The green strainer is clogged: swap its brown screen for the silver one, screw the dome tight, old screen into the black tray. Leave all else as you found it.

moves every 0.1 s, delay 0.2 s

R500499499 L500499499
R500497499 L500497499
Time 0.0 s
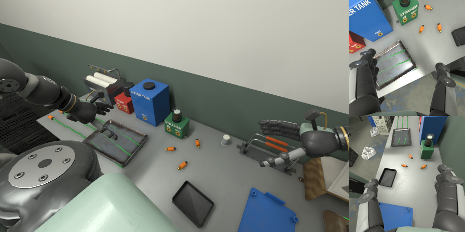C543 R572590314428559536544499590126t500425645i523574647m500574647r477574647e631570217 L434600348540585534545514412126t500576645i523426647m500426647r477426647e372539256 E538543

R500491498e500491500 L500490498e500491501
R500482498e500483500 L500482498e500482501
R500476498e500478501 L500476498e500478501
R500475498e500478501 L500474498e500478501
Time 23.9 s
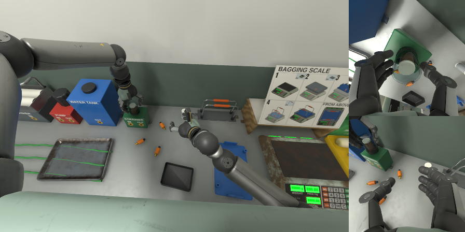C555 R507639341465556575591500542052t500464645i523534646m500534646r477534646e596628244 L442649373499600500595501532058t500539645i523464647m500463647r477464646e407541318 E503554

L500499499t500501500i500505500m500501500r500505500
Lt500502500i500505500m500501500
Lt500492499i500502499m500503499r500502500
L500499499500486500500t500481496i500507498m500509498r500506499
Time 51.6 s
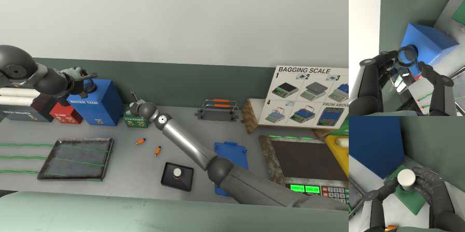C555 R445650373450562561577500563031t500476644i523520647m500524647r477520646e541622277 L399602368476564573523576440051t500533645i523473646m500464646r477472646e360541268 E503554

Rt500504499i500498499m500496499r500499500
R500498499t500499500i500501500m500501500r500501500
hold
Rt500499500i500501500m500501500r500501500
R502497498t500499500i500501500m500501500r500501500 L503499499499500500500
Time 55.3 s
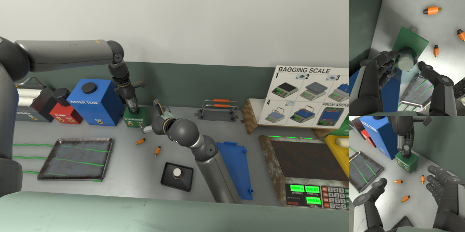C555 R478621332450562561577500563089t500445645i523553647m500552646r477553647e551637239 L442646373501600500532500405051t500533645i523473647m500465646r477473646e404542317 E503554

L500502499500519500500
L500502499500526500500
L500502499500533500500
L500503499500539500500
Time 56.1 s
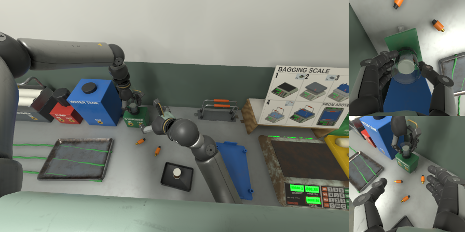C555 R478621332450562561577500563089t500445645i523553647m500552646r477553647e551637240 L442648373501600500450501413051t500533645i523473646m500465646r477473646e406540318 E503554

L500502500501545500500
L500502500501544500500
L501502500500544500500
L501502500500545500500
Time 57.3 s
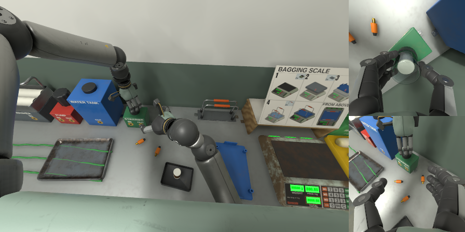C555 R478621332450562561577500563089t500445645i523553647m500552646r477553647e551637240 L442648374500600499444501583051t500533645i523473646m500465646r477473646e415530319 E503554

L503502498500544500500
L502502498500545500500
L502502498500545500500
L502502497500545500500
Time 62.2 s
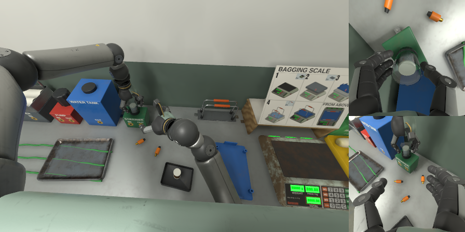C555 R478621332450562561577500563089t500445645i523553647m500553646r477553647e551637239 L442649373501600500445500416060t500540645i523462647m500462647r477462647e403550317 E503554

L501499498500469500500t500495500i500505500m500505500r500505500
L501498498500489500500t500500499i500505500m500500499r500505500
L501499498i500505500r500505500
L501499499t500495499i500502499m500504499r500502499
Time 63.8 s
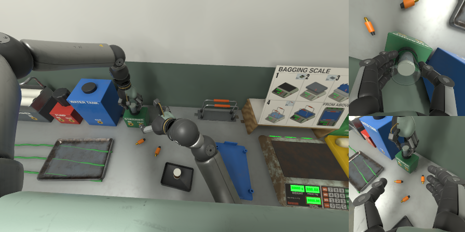C555 R478621332450562561577500563089t500445645i523553647m500553646r477553647e551637239 L442649373500600500400500491051t500533644i523473646m500465646r477473646e407541318 E503554

L503499498500556500500
L502499498500555500500e502501501
L502498497500555500500e501504501
L502499497500555500500
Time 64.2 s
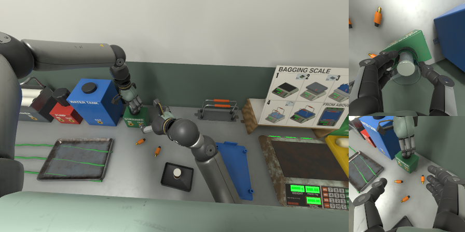C555 R478621331450562561577500563089t500445645i523553647m500553646r477553647e551637239 L442649373500600499419500559051t500533644i523473646m500465647r477473646e408541318 E503554

L502499497500555500500e502501501
L502498497500555500500e501503501
L501499497500554500500e502501501
L501499497500555500500e502502501
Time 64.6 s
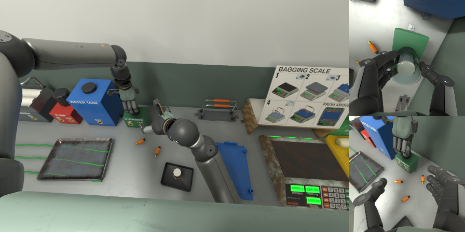C555 R478621331450562561577500563089t500445645i523553647m500553646r477553647e551637239 L442649373499600500500500600051t500533644i523473646m500465647r477473646e408541318 E503554

L501499497500556500500
L500499497500555500500e499503500
L500499497500554500500
L500499497500554500500e500500500
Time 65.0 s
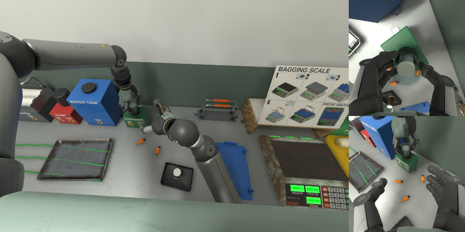C555 R478621331450562561577500563089t500445645i523553647m500553646r477553647e551637239 L442649374499600500567500574051t500533644i523473646m500465647r477473646e408540318 E503554

L500499498500555500500t500478494i500508498m500515497r500508498
L500499498500555500500t500493499i500503500m500505500r500503500
L500499498500551500500t500501500i500499500m500499500r500499500
L500499498500531500500
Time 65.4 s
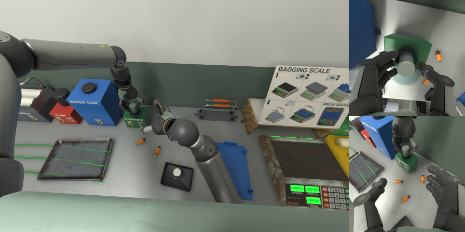C555 R478621331450562561577500563089t500445645i523553647m500553646r477553647e551637239 L442650373500600501599500490051t500533644i523473646m500465647r477473646e408540318 E503554

L500499499500511500500i500499500m500499500r500499500
Lt500501500i500499500r500499500
Lt500502500i500497500m500497500r500497500
Lt500505500i500492500m500495500r500492500
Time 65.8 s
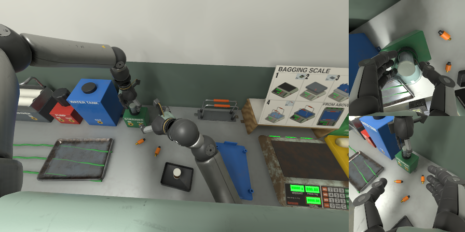C555 R478621332450562561577500563089t500445645i523553647m500553646r477553647e551637239 L442650373500600501583500444055t500536645i523471646m500463647r477472646e409537318 E503554

L500499499500487500500t500505500i500491500m500496500r500491500
L501499499500465500500m500499500
L501499499500450500500t500501500m500501500
L501499499500446500500t500499500m500502500
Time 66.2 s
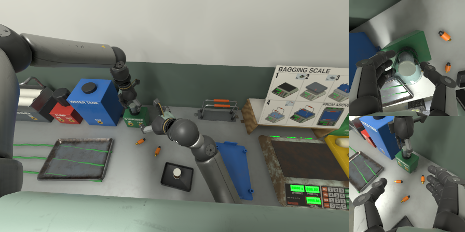C555 R478621332450562561577500563089t500445645i523553647m500553646r477553647e551637239 L442650373500600501587500451062t500539645i523466646m500459647r477466646e409538318 E503554

L500499500500445501500m500502500
L501499499500445501500m500502500
L501499499500445500500
L501499499500445500500
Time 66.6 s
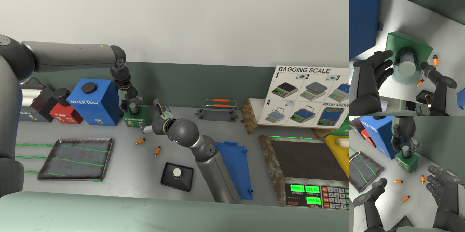C555 R478621332450562561577500563089t500445645i523553647m500553646r477553647e551637239 L442650374499600500596500527062t500540645i523462646m500461647r477463646e406543318 E503554

L501499499500446500500
L501499499500445500500e500508501
L501499499500445500500e502501501
L501498499500445500500
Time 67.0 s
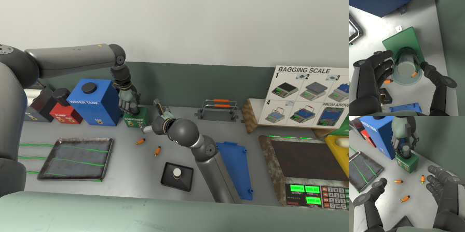C555 R478621332450562561577500563089t500445645i523553647m500553646r477553647e551637239 L442650374500600500545500589061t500540645i523462646m500462647r477462646e405549317 E503554

L501498499499446500500e503502501
L500499499499445500500
L501499499500444501500e503501501
L501499498500445501500e502498502
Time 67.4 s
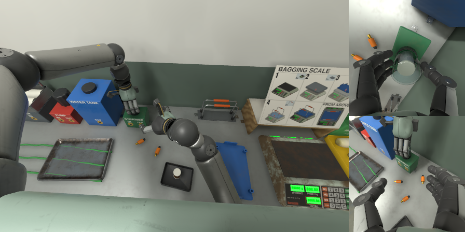C555 R478621332450562561577500563089t500445645i523553647m500553646r477553647e551637239 L442649374500600500474500597061t500540645i523462646m500462647r477462646e404550317 E503554

L501498499500445500500e502498500
L501499499500445500500
L501499499500445500500e501501500
L501499498500445500500
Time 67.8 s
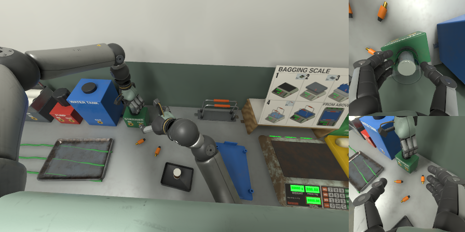C555 R478621332450562561577500563089t500445645i523553647m500553646r477553647e551637239 L442649374500600499411500546061t500540645i523462646m500462647r477462646e404550317 E503554

L501498499500445500500e501500500
L500499498500445500500e501499501
Re498499499 L501499499500445500500e502499501
L501500499500444500500
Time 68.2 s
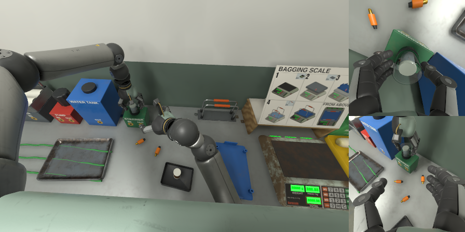C555 R478621332450562561577500563089t500445645i523553647m500553646r477553647e551637239 L442649374501600500411501455061t500540645i523462646m500462647r477462646e404550317 E503554

L501499498500446500500t500496501i500503501m500504500r500503501e500503501
L500498499500445500500t500493501i500507501m500507500r500505501e502497501
L501499499500458500500t500495500i500510500m500505500
L502499499500480500500t500500499i500505500m500505500r500505500
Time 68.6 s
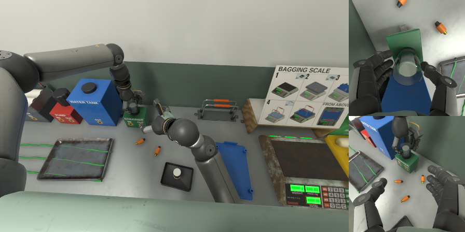C555 R478621332450562561577500563089t500445645i523553647m500553646r477553647e551637239 L442650373501600500474501404060t500539645i523462646m500462647r477463646e403551316 E503554

L501499499500495500500i500505500m500500499r500505500
Lt500494499i500502500m500503500r500503500
L501498499t500482496i500507498m500508498r500507498
Lt500472493i500512497m500514498r500511497
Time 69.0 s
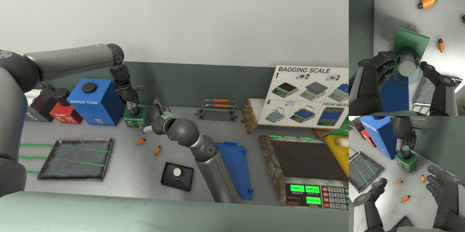C555 R478621332450562561577500563089t500445645i523553647m500553646r477553647e551637239 L442650374501600501512500401055t500538645i523470647m500466647r477468647e403551317 E503554

L501498499500504500500t500471491i500512497m500516497r500512497
L501498500500523500500t500471491i500512497m500519496r500511497e504493503
L501498501501544500500r500511497
L501498500501554500500
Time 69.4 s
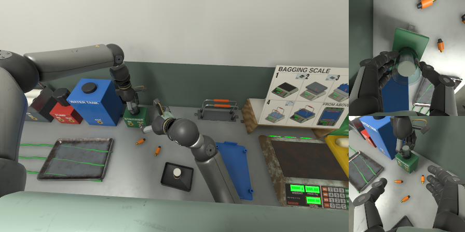C555 R478621332450562561577500563089t500445645i523553647m500553646r477553647e551637239 L442650373501600500510500400051t500534645i523474646m500465647r477473646e403551317 E503554

L501498500500555500500e507488503
L501498500500556500500
L501498500500555500500
L501498500501555500500e509488503
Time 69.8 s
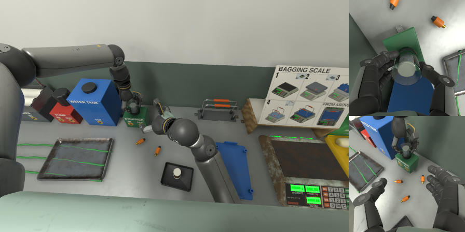C555 R478621332450562561577500563089t500445645i523553647m500553646r477553647e551637239 L442650373501600500440500420051t500534644i523474646m500465647r477473646e405546317 E503554

L501498500501555500500e506492502
L502498500500555500500
L502498500500555500500e504502502
L502498500501555500500e501505501
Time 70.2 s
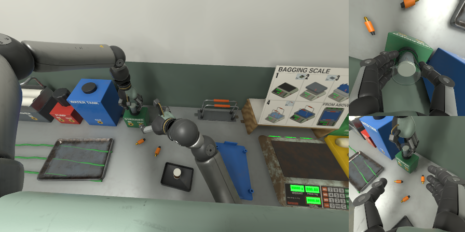C555 R478621332450562561577500563089t500445645i523553647m500553646r477553647e551637239 L442650374501600500400501490051t500534644i523474646m500465647r477473646e407542318 E503554

L502498499501555500500
L502498499500555500500e502500501
L502498499500555500500e501505501
L501498499500555500500
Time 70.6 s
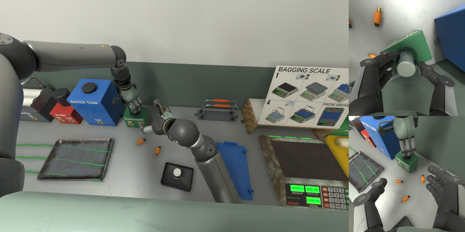C555 R478621332450562561577500563089t500445645i523553647m500553646r477553647e551637239 L442650374500600499419500559051t500534644i523474646m500465647r477473646e408542318 E503554

L501498499500555500500e502501501
L501498499500555500500
L501498499500555499500e500500500
L501498499500555500500e500500500
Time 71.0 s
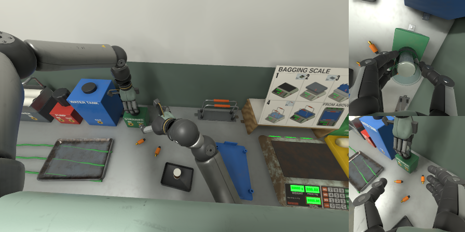C555 R478621331450562561577500563089t500445645i523553647m500553646r477553647e551637239 L442650374499600499500501600051t500534644i523474646m500465647r477473646e408542318 E503554

L501498498501555500500e500501500
L501498499500556500500e499502500
L500498499500555500500e499503500
L500499499500555500500
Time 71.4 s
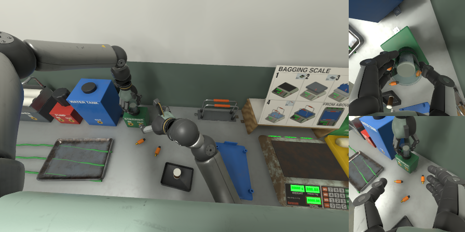C555 R478621332450562561577500563089t500445645i523553647m500553646r477553647e551637239 L442650374499600500574501567051t500534644i523474646m500465647r477473646e408541318 E503554

L500499499500555500500t500478494i500509498m500515497r500508498
L500498499500556500500t500493499i500503500m500505500r500503500
L500498499500551500500t500501500i500499500m500499500r500499500
L500499499500532500500
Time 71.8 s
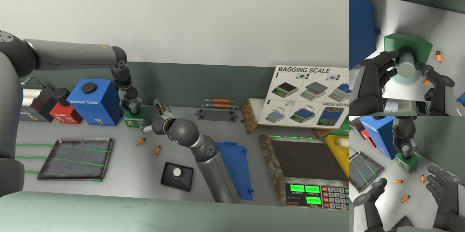C555 R478621332450562561577500563089t500445645i523553647m500553646r477553647e551637239 L442650374499600500600501491051t500534644i523474646m500465647r477473646e408540318 E503554

L500499499i500499500m500499500r500499500
L500499499500502499500t500500499i500499500m500499500r500499500
Lt500502500i500497500m500497500r500497500
Lt500504500i500492500m500495500r500491500
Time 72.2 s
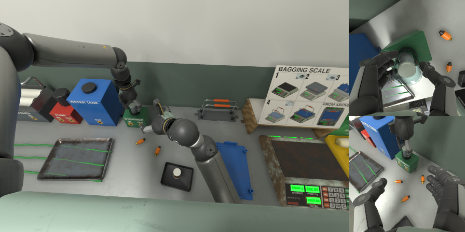C555 R478621332450562561577500563089t500445645i523553647m500553646r477553647e551637239 L442650374499600501583501444055t500537645i523473646m500464647r477472646e410537318 E503554

Lt500504500i500490500m500497499
L501499499500490501500t500504500
L502498499500469501500t500501500m500501499
L502499499500454500500t500499500m500502500
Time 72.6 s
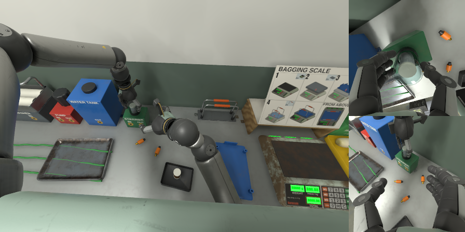C555 R478621332450562561577500563089t500445645i523553647m500553646r477553647e551637239 L442650374500600500583500444062t500540645i523467646m500460647r477465646e410537318 E503554

L501499499500448500500r500499501
L501499499500447500500
L501499498500447500500
L501499498500449500500
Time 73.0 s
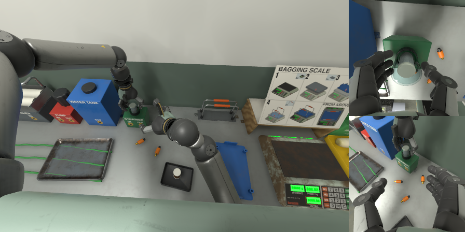C555 R478621332450562561577500563089t500445645i523553647m500553646r477553647e551637239 L442650374500600500600500491062t500541645i523463646m500461646r477463646e408541318 E503554

L501499499500449501500
L501499500500448501500
L501499499500447500500
L501499499500448500500e500508501
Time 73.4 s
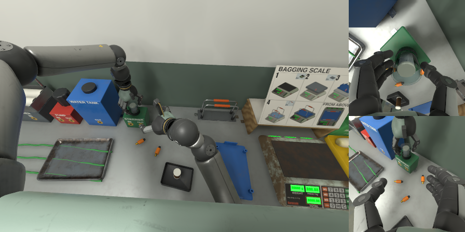C555 R478621332450562561577500563089t500445645i523553647m500553646r477553647e551637239 L442650374499600500570501572060t500540645i523463646m500462646r477462647e406547318 E503554

L501499499500448500500e502502501
L502498499500448500500e503500500
L501499498500448500500e503500501
Re496499499 L501499499500447500500
